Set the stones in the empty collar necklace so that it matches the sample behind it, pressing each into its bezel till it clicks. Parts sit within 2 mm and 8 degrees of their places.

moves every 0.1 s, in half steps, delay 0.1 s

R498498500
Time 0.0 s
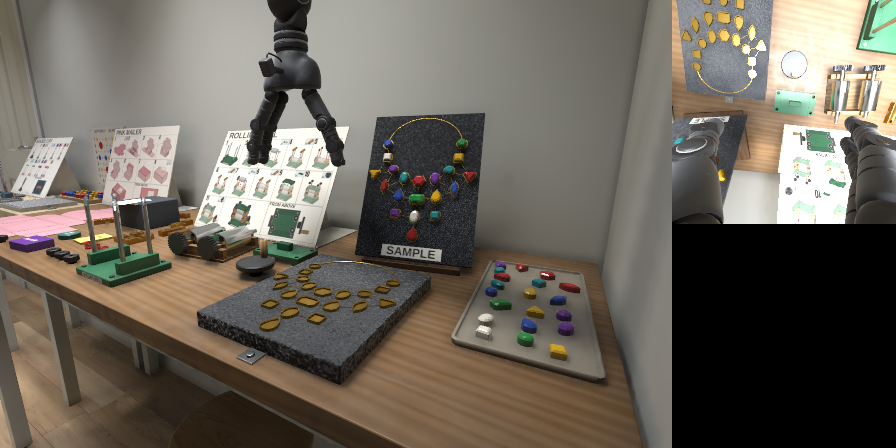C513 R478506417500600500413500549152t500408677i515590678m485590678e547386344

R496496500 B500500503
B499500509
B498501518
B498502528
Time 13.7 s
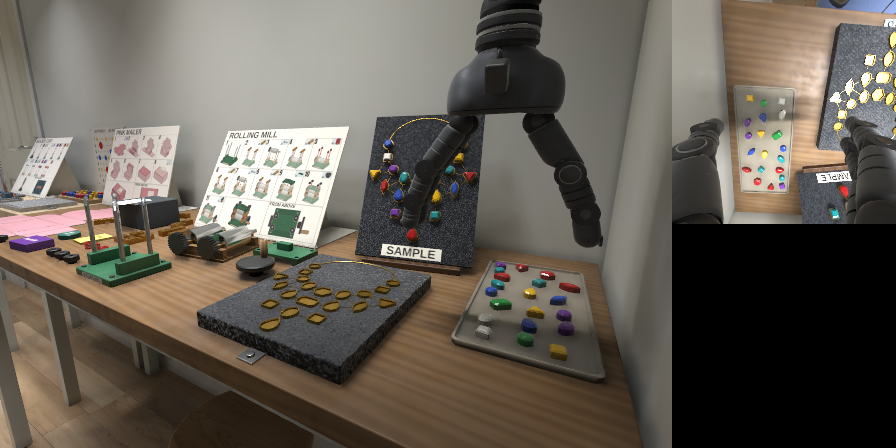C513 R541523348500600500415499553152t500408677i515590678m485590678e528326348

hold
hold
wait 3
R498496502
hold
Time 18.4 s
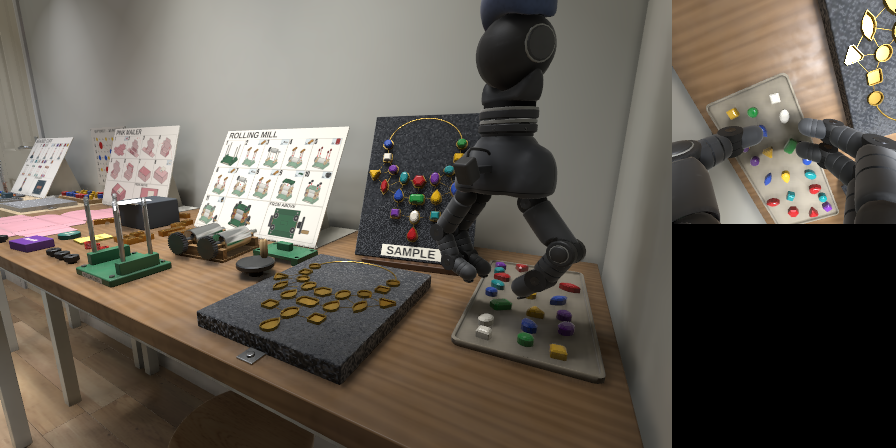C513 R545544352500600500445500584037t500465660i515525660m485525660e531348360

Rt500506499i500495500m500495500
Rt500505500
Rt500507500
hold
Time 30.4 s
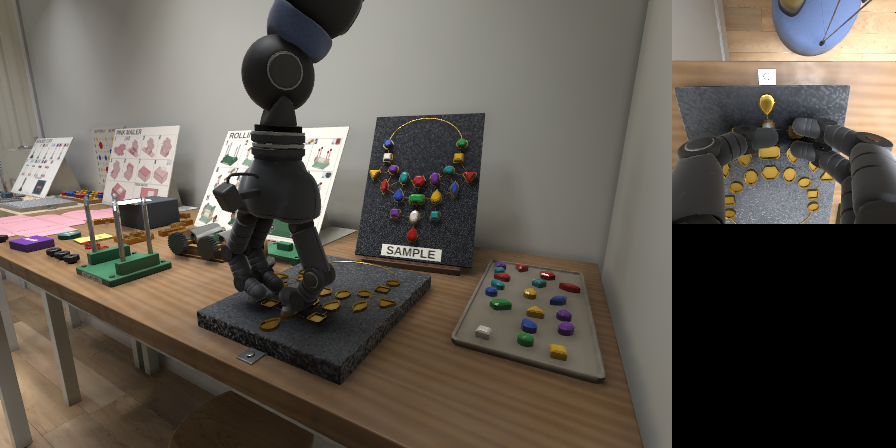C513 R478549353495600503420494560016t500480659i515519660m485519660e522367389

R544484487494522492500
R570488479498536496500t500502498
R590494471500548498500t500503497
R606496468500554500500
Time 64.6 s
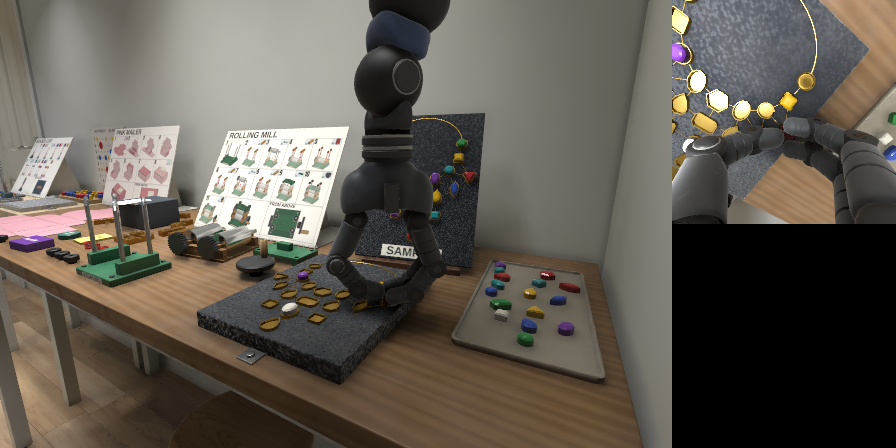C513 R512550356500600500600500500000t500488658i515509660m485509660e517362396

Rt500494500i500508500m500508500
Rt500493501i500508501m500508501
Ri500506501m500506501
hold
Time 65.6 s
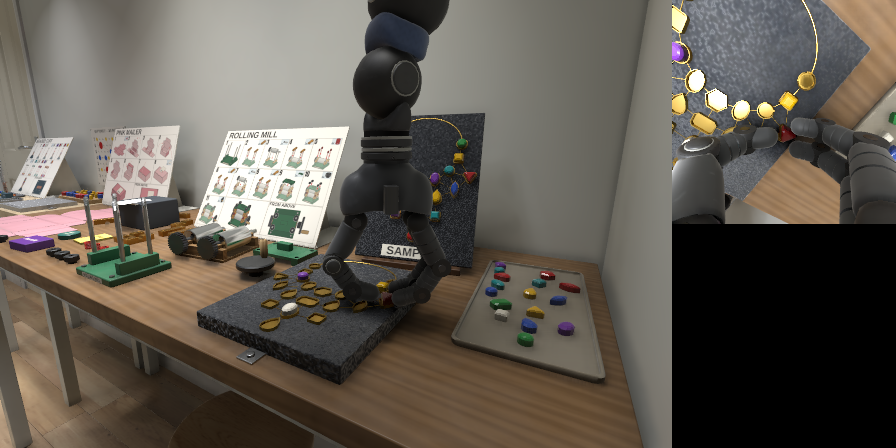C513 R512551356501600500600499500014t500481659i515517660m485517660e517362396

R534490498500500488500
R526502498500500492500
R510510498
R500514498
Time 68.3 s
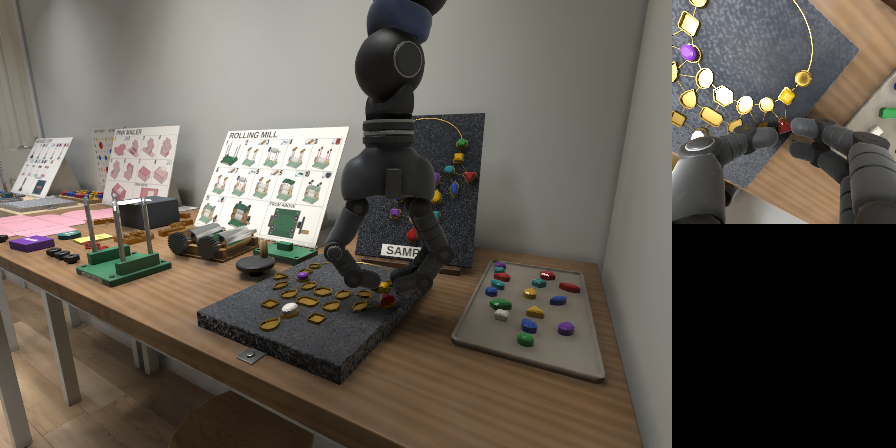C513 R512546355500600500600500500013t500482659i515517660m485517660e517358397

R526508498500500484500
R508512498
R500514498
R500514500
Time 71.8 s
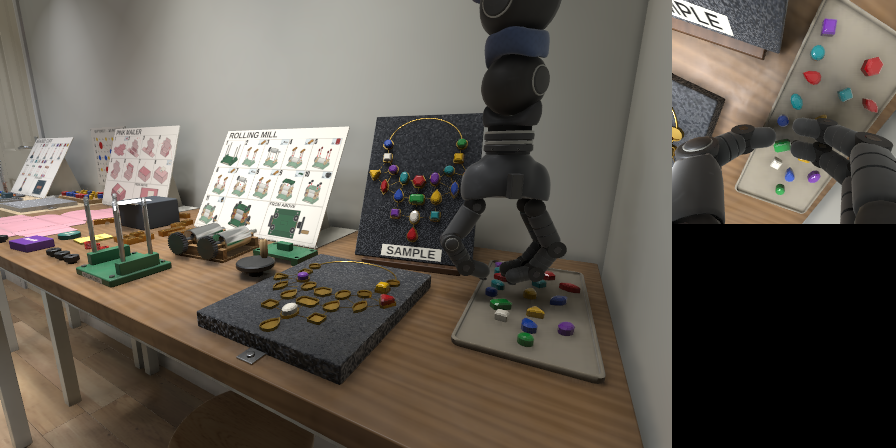C513 R554550370500600500599500485018t500479659i515519660m485519660e518362395

R498520500
R498516500
R500512500
R498508498
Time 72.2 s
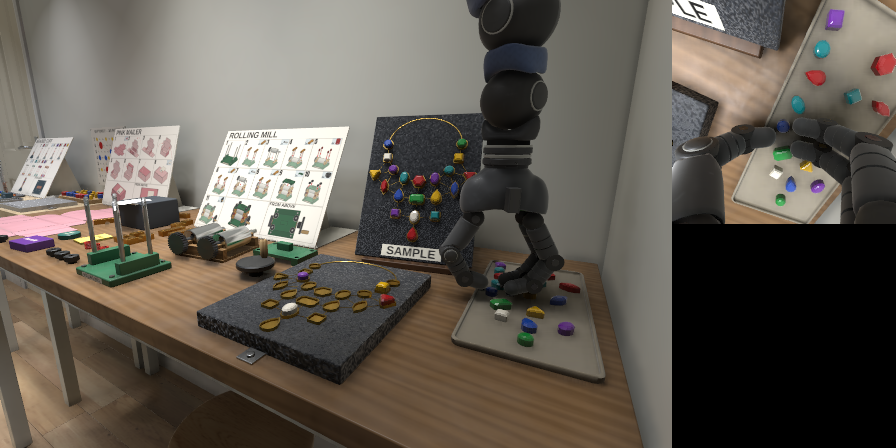C513 R554554370500600500599500484018t500479659i515519660m485519660e518366395

R496504498
hold
R498500500t500504500i500496500m500496500
Rt500504500i500495500m500495500
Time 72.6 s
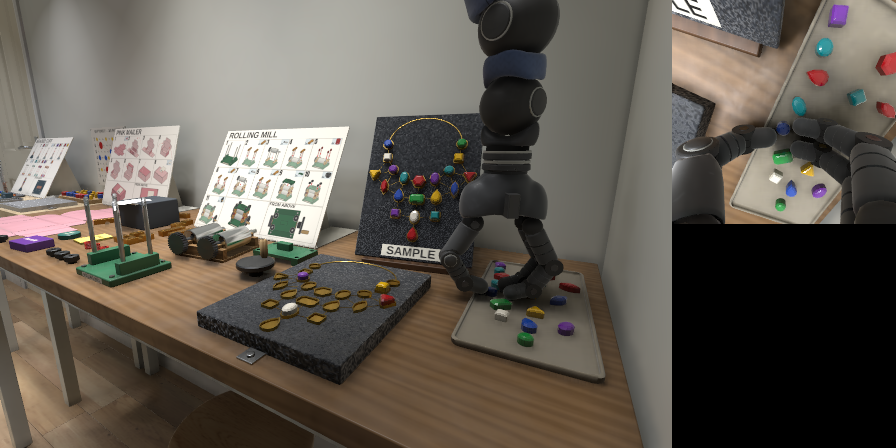C513 R554556370500600500599500484017t500480658i515519660m485519660e518367395

Rt500504500i500495500m500495500
Rt500503500i500495500m500495500
Rt500498500i500499500m500495500
Ri500500499m500495500
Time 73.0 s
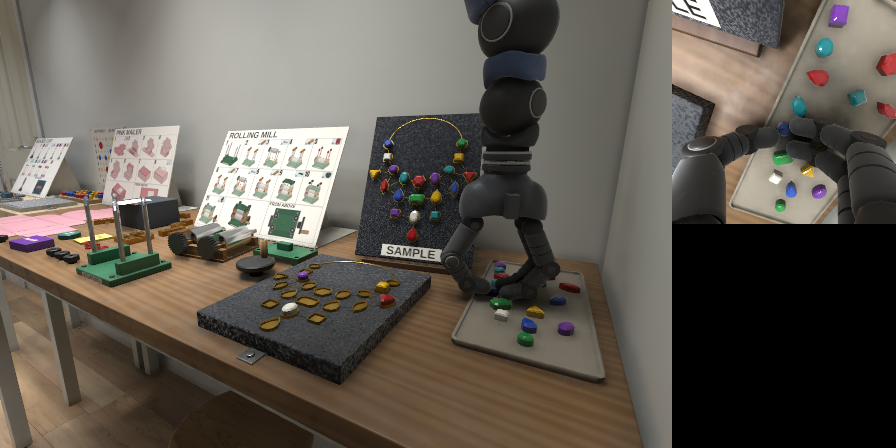C513 R554556370500600500599500484008t500484659i515515661m485513660e518368395

Rm500495500
R498498498t500501500i500498499m500499499
Rt500504499i500496499m500499498
Rt500507498i500494498m500498498
Rt500507497i500493497m500497498
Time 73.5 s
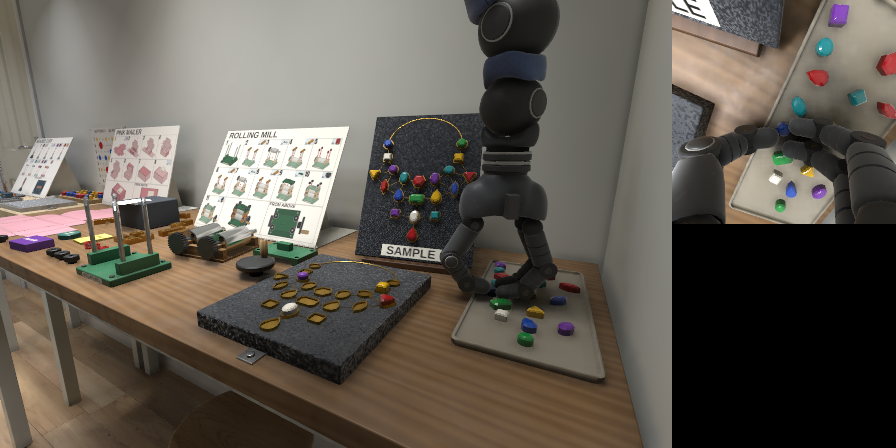C513 R554556370500600500599500484007t500483658i515515660m485509659e518368395

hold
Ri500491496m500497499
Rt500507497
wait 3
R498488500
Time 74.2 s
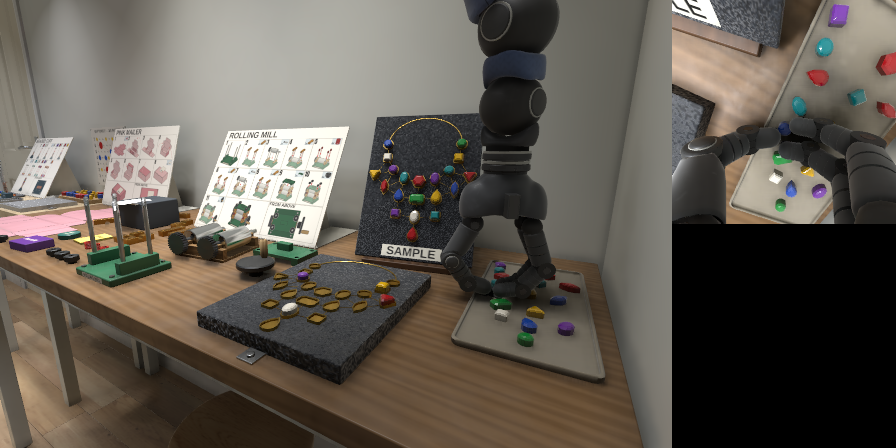C513 R554556370500600500599500484003t500484659i515516661m485505657e518368395

R496478500
R478468506
R454464511
R428464521
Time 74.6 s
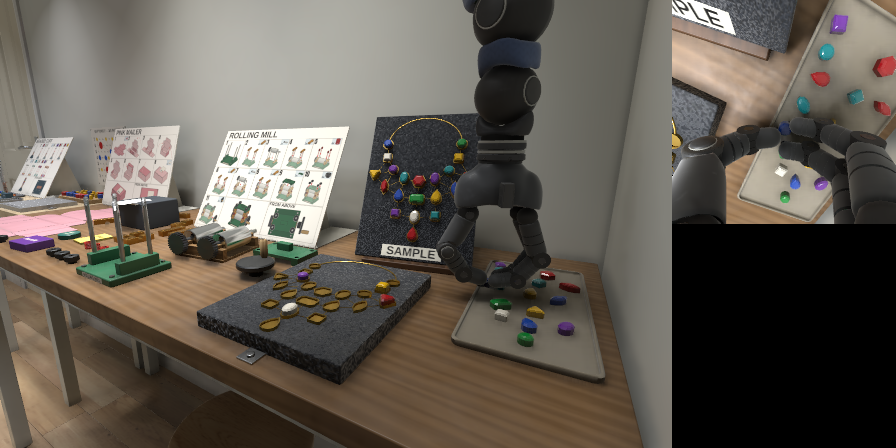C513 R551551371500600500599500484003t500485659i515516662m485505657e518364395

R404470527
R389482534
R387492534
R385498534
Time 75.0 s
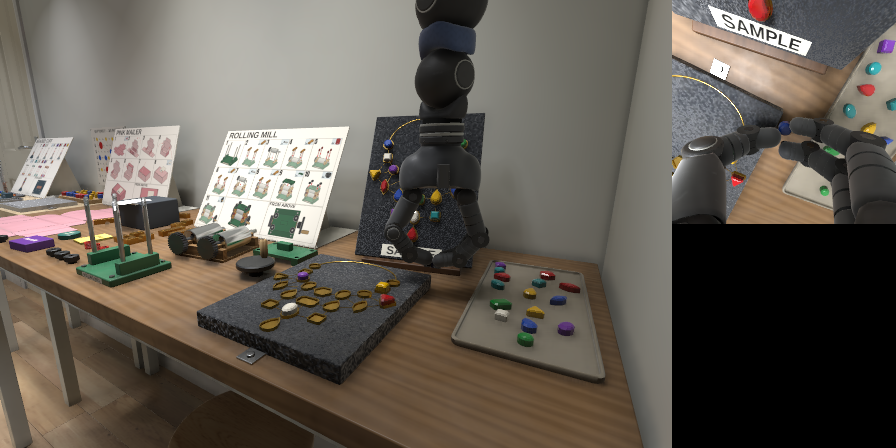C513 R534546376501600501599500484003t500485659i515516662m485505657e516353397

R383498534
R386498532
R386498532t500505497i500489494
R394498530
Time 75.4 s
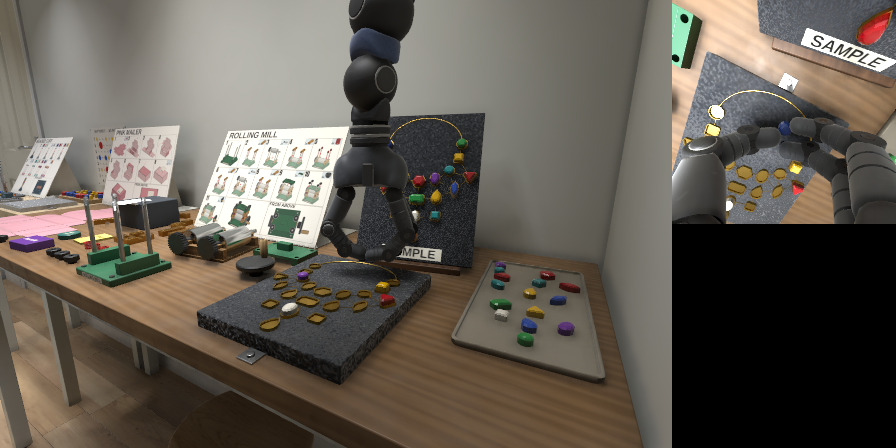C513 R506546384500600500599500484003t500485659i515516662m485505657e515351397

R412500525
R436500517
R456502511
R472500506
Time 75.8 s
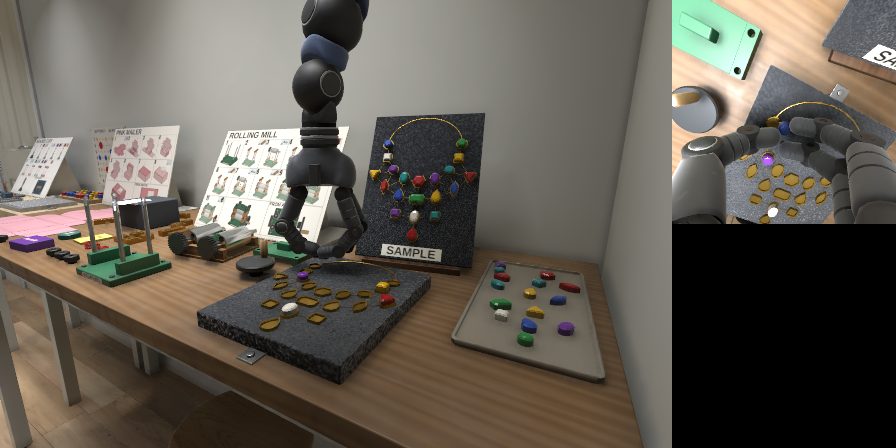C513 R489547389500600500599500484003t500485659i515516662m485505657e516353397

R486500502
hold
R498498498
hold
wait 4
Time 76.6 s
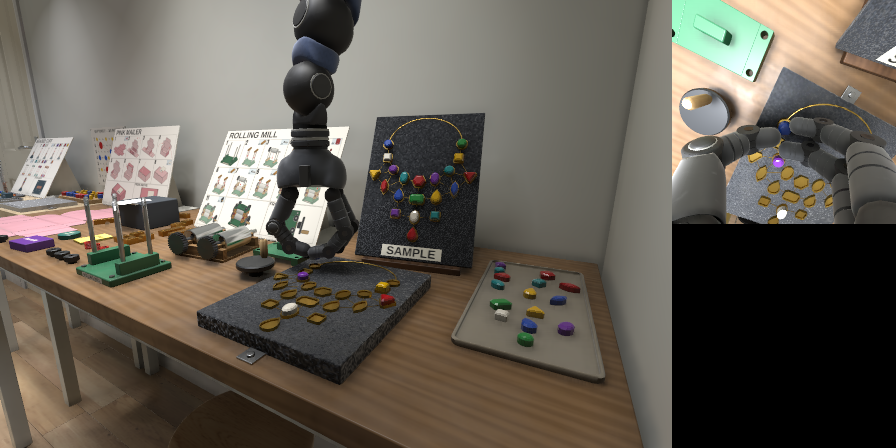C513 R487547390500600500599500484003t500485659i515516662m485505657e516355397

hold
R500498496
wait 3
R500502498
R500508496
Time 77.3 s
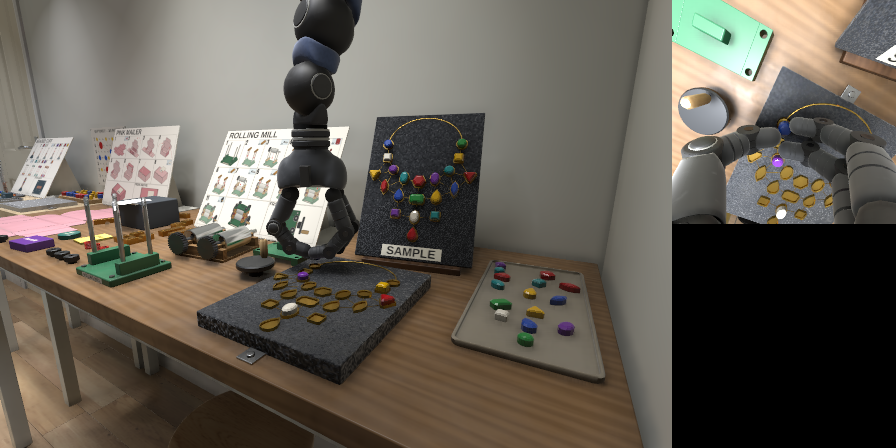C513 R487547390500600500599500484003t500485659i515516662m485505657e516355397

R500508496
R498506498
R498506498
R498506498t500504498i500491495
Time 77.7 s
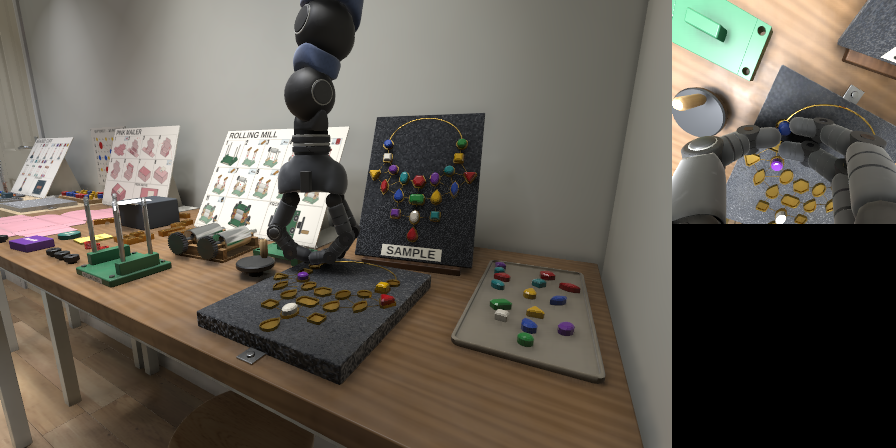C513 R487549390500600500599500484003t500485659i515516662m485505657e516357397

Rt500501499i500497498
Rt500499500i500501501m500501500
R500500498t500498499i500504501m500502500
Rt500497500i500505501m500504500
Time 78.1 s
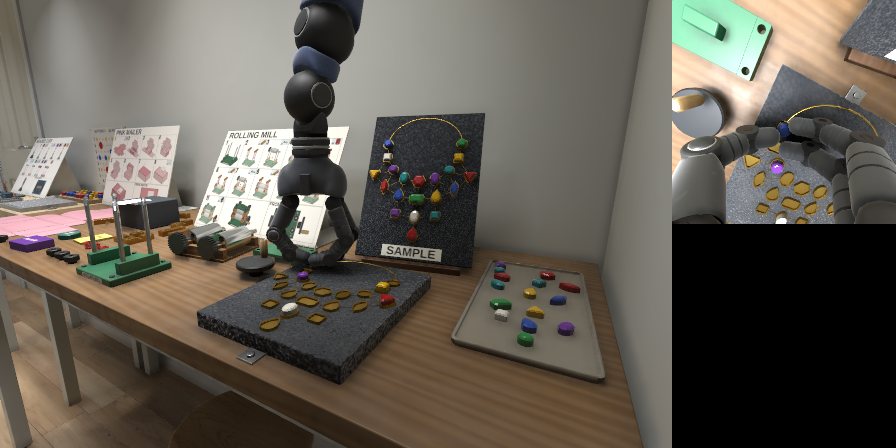C513 R487550390500600500599500484004t500484659i515515661m485505657e516358397

Rt500496500i500506500m500505500
Rt500496500i500503499m500511501
Rm500511502
Rt500499500i500500499m500509502
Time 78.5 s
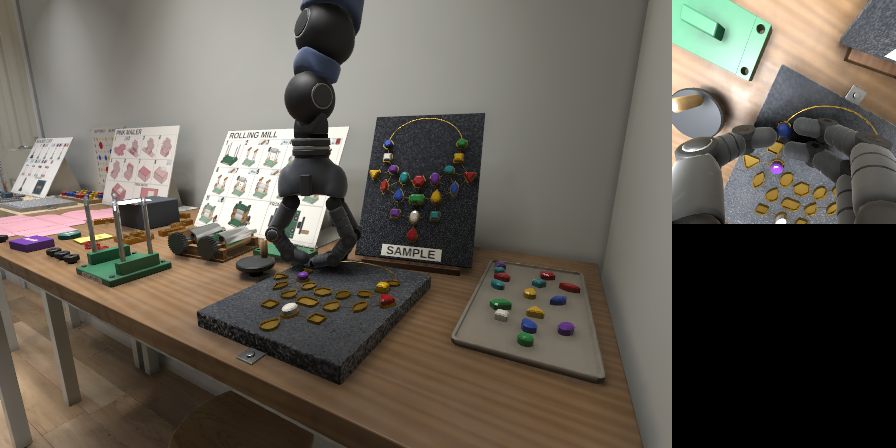C513 R487550390500600500599500484015t500479659i515520661m485512658e516358397

hold
Ri500499499m500502501
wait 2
R500486498500500494500
R506474498498500488500
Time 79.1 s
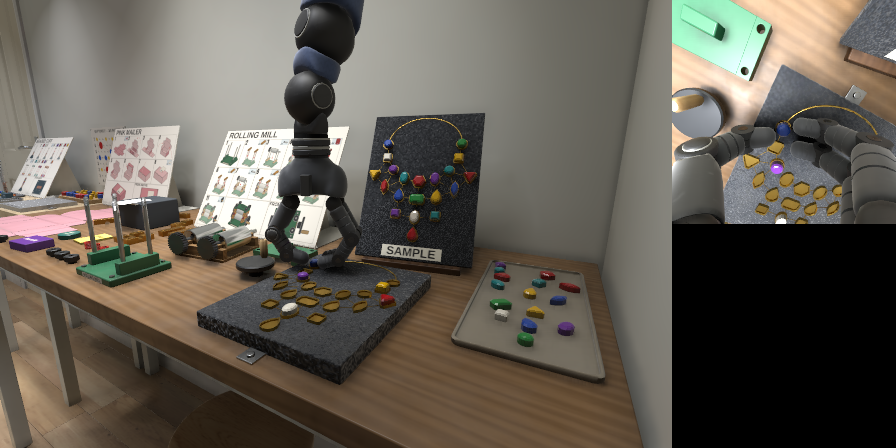C513 R487550390500600500599500484018t500479659i515520660m485519660e516358397

R522478500498500486500
R536490503498500486500
R528502502
R510510500
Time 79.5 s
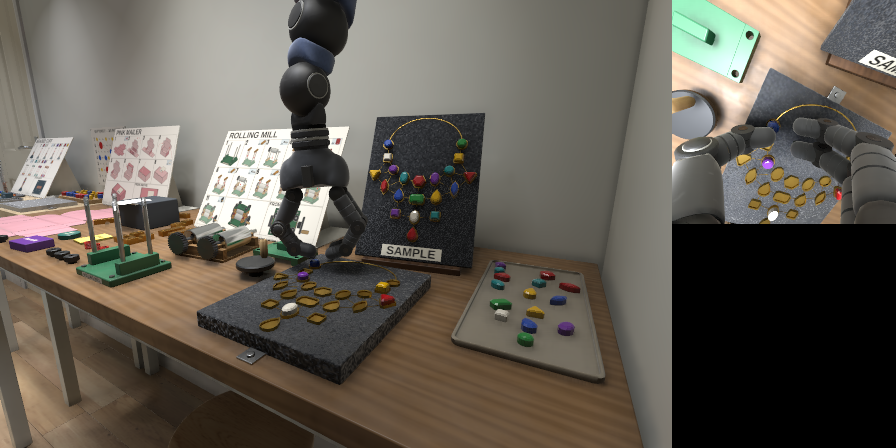C513 R492547390509600499598491484018t500479659i515520660m485519660e516355397

R500514498
R498514496
R500516496
R500514496
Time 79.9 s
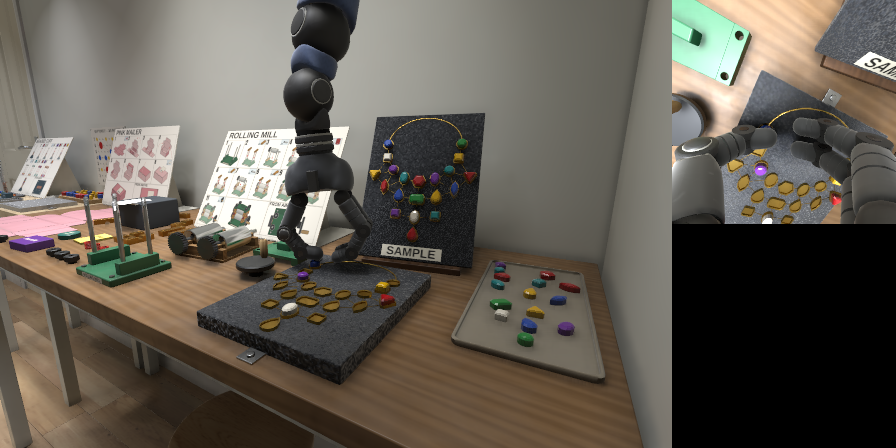C513 R493549391510600499598490484016t500481656i515520660m485519660e516357398

R502512496t500496504
Rt500496505
Rt500495506
Rt500494507
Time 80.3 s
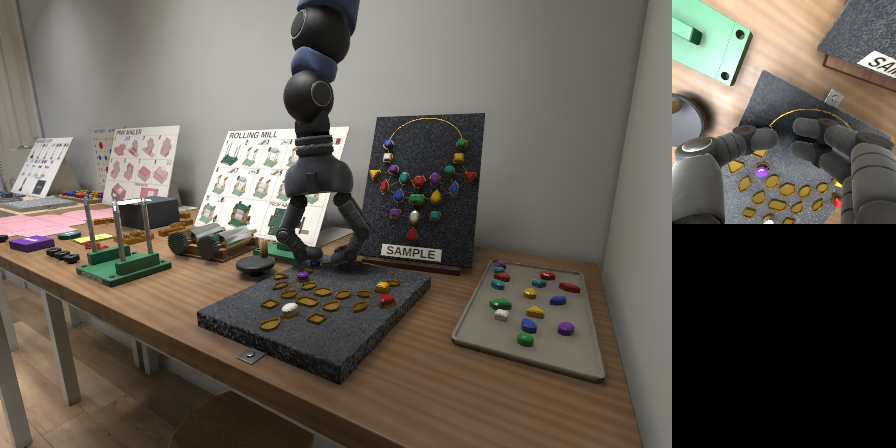C513 R492550391509600499598491484015t500482655i515520660m485519660e516358398

R502508496t500494508
R504498496500500506500t500493509
R506486496502500512500t500494506e502478494
R524482492502500512500t500498502e502474492
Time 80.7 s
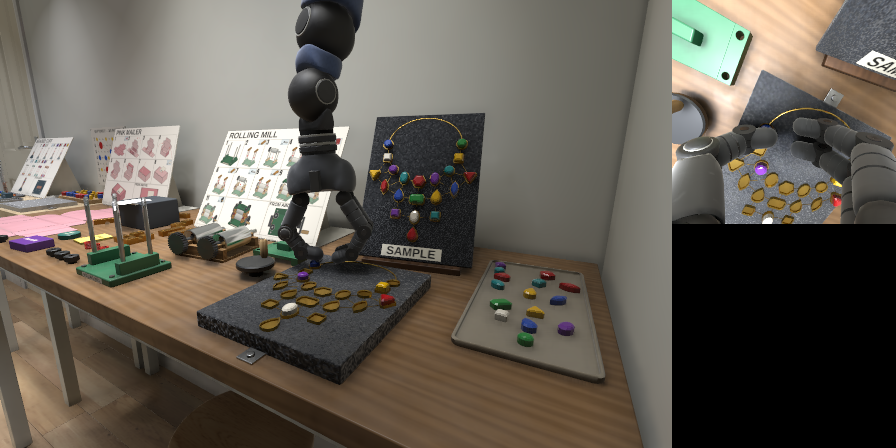C513 R493549391507600499598493484016t500481657i515519660m485519660e516357397

R542484487502500508500
R570488479502500504500
R592494475t500502498
R608496476504500500500t500501499
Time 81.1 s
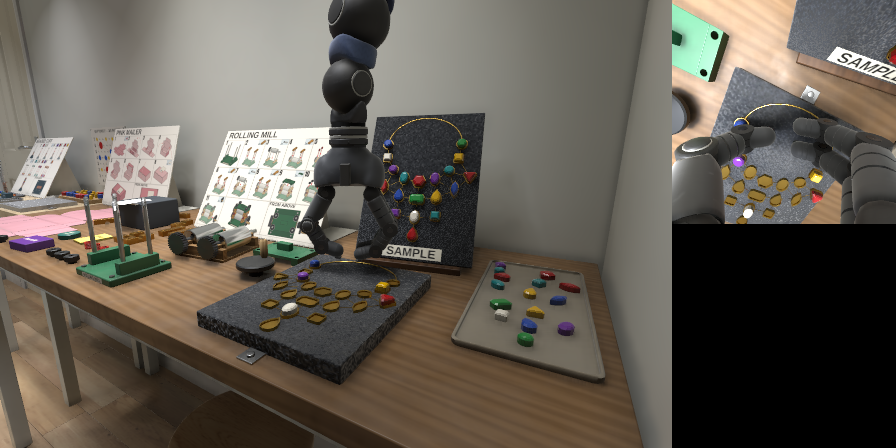C513 R504547388500600500599500484019t500478660i515519660m485519660e516351396

R614496474504498500500
R616496472502490500500
R614498472502482500500
R614498474502472500500
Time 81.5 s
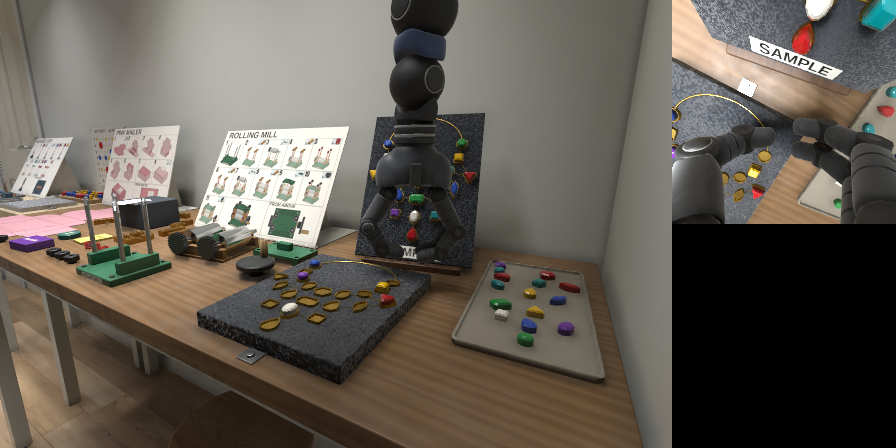C513 R529547383500600501599500489018t500479659i515519660m485519660e516351397

R610496474502464498500
R600498475504462498500
R584502477502466500500
R562508485502474500500
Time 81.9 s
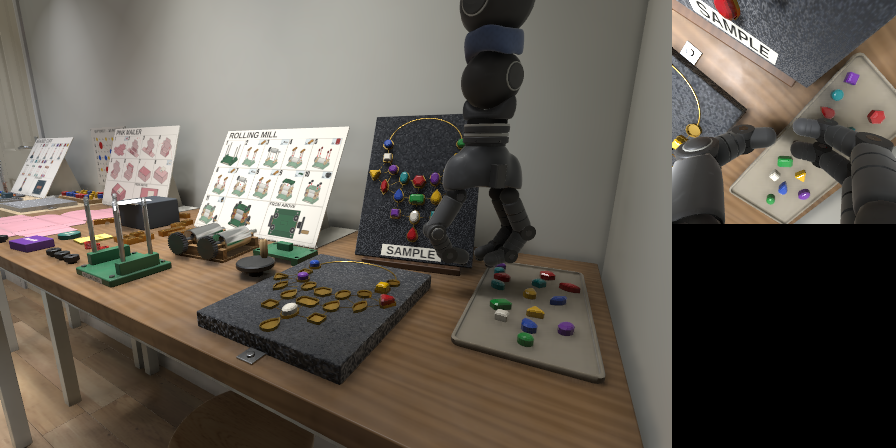C513 R551547379499600503599501514018t500479659i515519660m485519660e516357397

R544512489502482498500
R524510494502490498500
R512502496500494498500
hold
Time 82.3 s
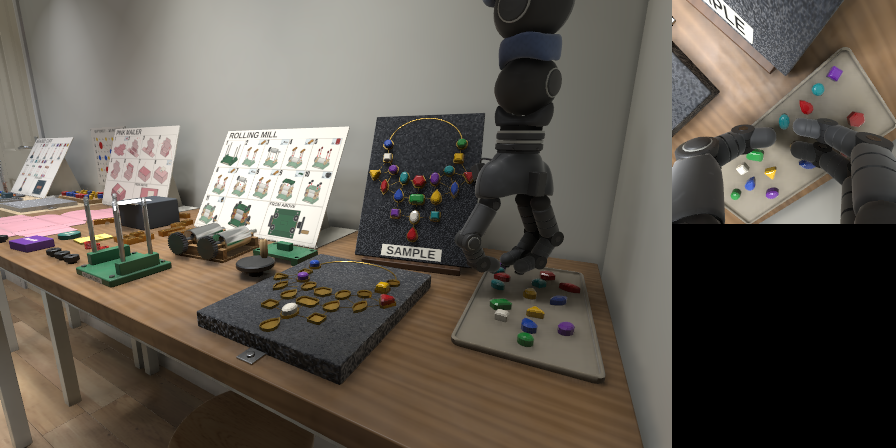C513 R560549377499600503597500526018t500479659i515519660m485519660e518363396

hold
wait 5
R498498500
hold
hold
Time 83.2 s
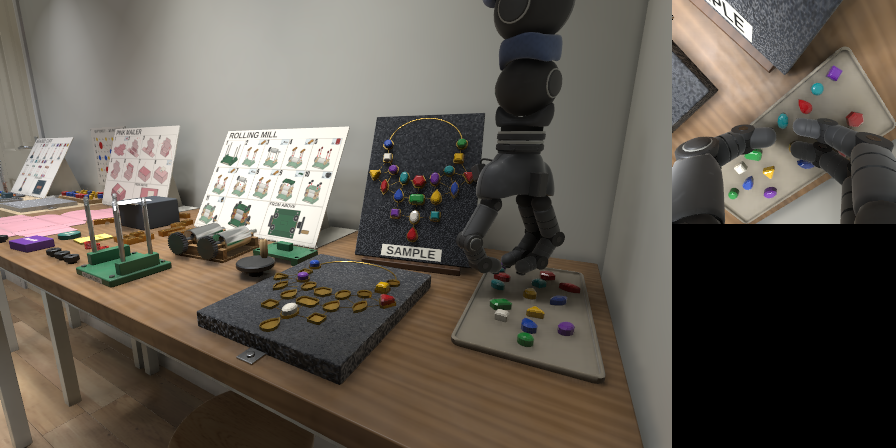C513 R560549377499600503596500526018t500479659i515519660m485519660e518363396

hold
R498506500
R496514500502502500500
R496520500
R498520500
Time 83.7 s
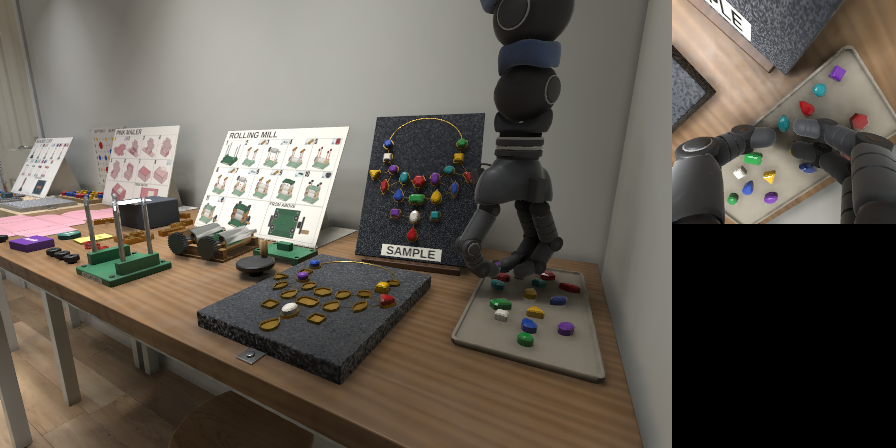C513 R560552377499600504597500525018t500479659i515519660m485519660e518365395

R498518500
R498514500
R498508500
R498502498
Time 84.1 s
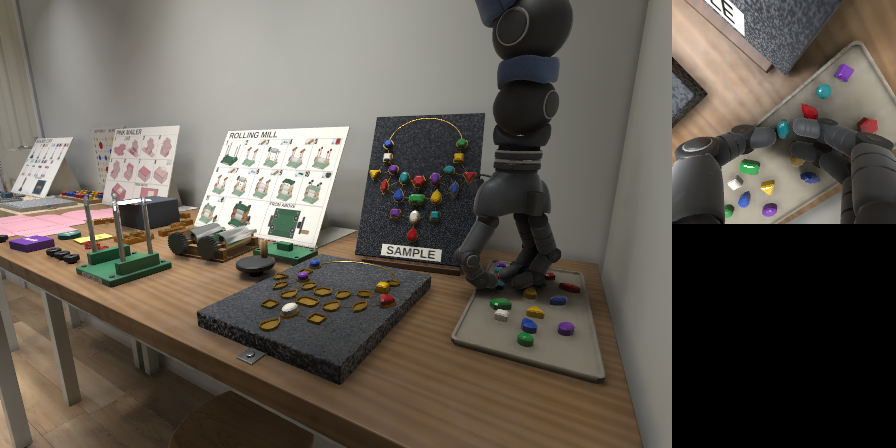C513 R560556377499600504597500525018t500479659i515519660m485519660e518369395

hold
Rt500504500i500496500m500496500
R500498500t500505500i500495500
Rm500495500
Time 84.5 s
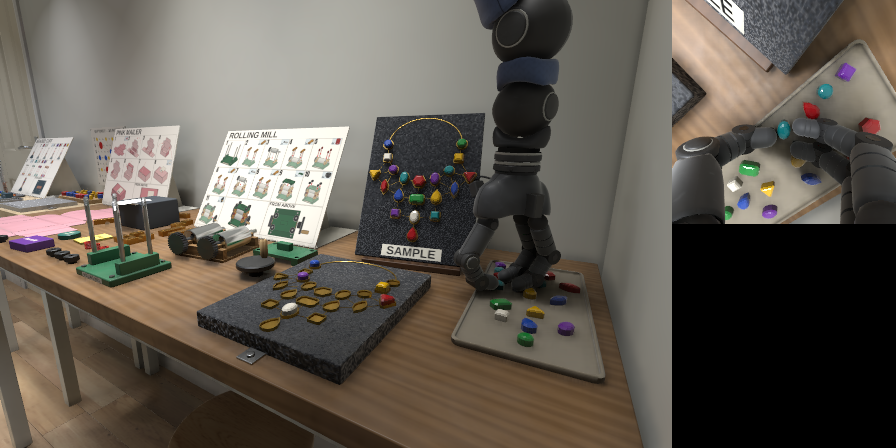C513 R560556377499600504597500526015t500481659i515518660m485518660e519369394

Rt500504500i500495500m500495500
Rt500501500i500499500
Rt500498500i500501500m500495500
Rm500495501
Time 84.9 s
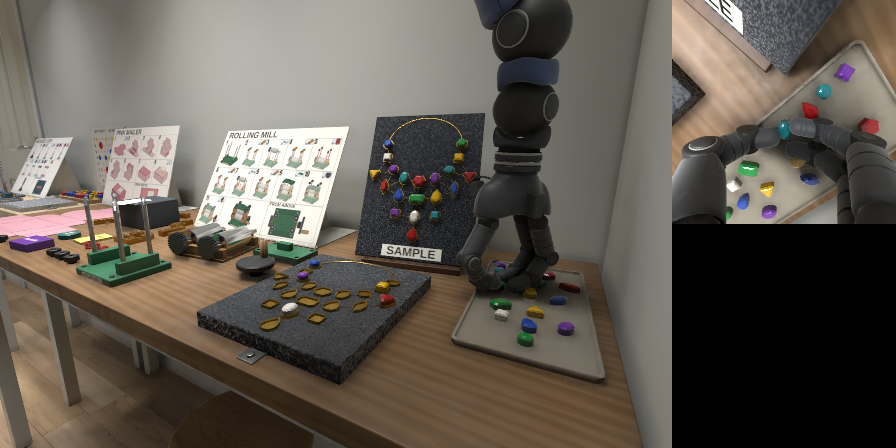C513 R560556377499600504597500526007t500484659i515515660m485512660e519369394

hold
Rt500502499i500498499m500500499
Rt500506498i500496499m500499498
Rt500504500i500497500m500498500
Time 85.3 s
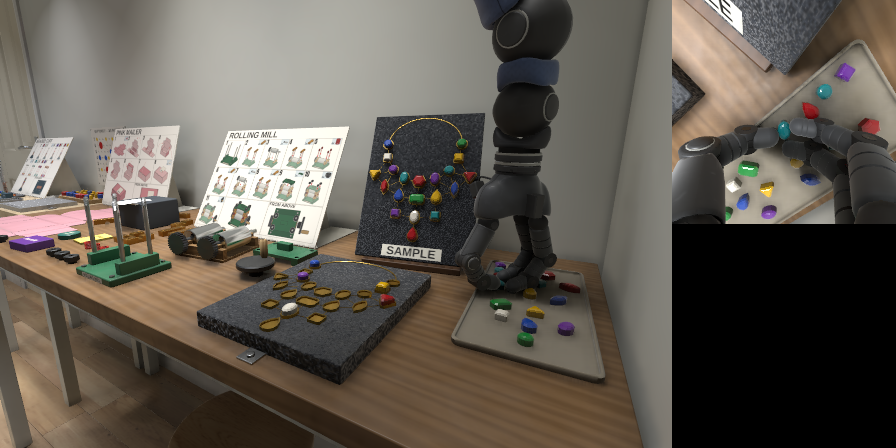C513 R560556377499600504597500526007t500482659i515516660m485508660e519370394

Rt500501500i500500501m500500501
Rt500502499i500497499m500499500
Rt500504497i500495497m500497498
Rt500505496i500494496m500496497
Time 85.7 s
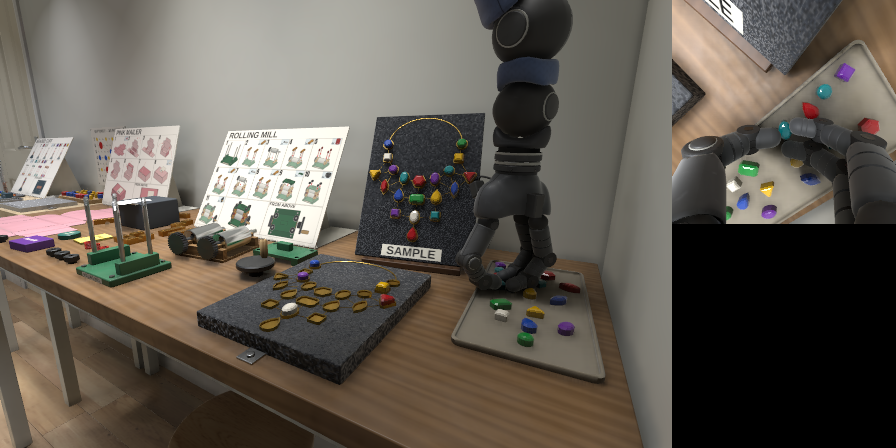C513 R560556377499600504597500526004t500485658i515515661m485508660e519369394

Rt500506497i500493497m500495498
Ri500492496
hold
Rt500506497
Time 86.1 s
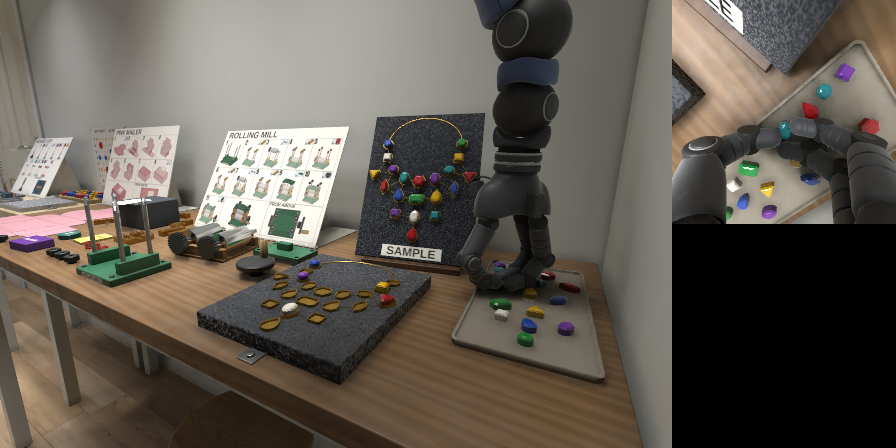C513 R560556377499600504597500526002t500486658i515516660m485503657e519369394

R498496498
R498486498
R494476498500502500500
R474468498500510500500
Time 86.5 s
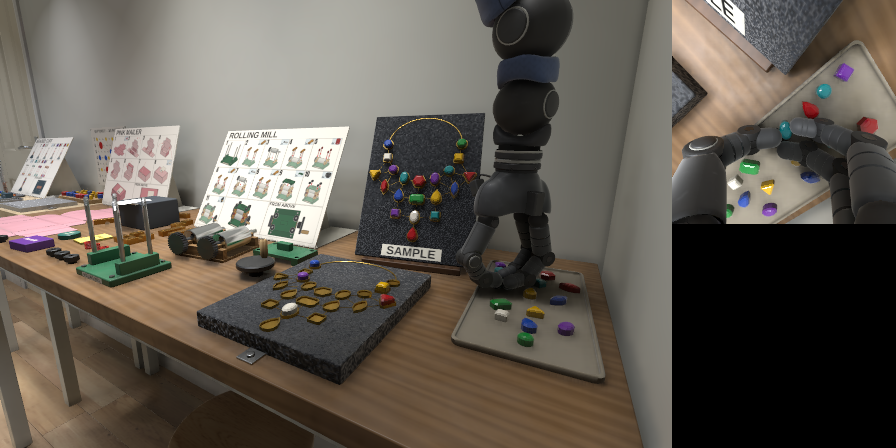C513 R560555377499600504597500525001t500486658i515516661m485502657e518369395

R448466495500520500500
R418466493500530500500
R392466488498540500500
R378478486498546500500
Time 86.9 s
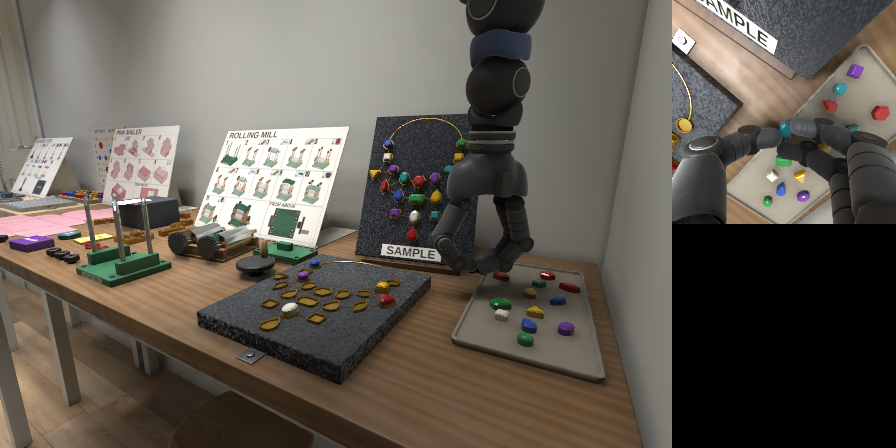C513 R547548376500600504600500508001t500486658i515516661m485502657e517360396

R372492488500548502500
R368498486500548502500e504496492
R370500488500548502500
R368500488500550500500
